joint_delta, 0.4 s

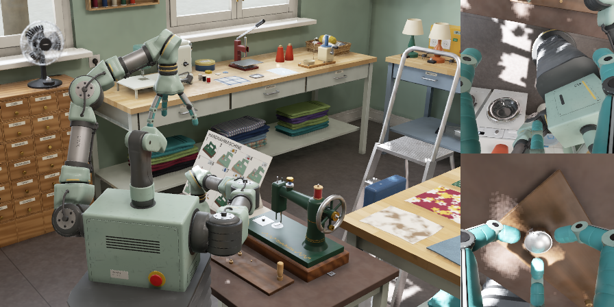R joints 82 4 -92 59 -128 101 -50, 588 1 25, 0 0 -100, -27 -96 0, 47, tips 0 -31 132, 27 16 133, -27 16 133. L joints 152 7 -107 63 -88 144 -89, 373 27 552, 0 0 -100, 0 -100 0, 142, tips 0 82 147, 71 -41 147, -71 -41 147. Torso joints 305. Base. Camera -1374 -534 1150, 91 19 -36, 21 -98 0

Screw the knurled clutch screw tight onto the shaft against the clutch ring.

R487500500495499486501501t500500500i500499500m500500500 B500500500
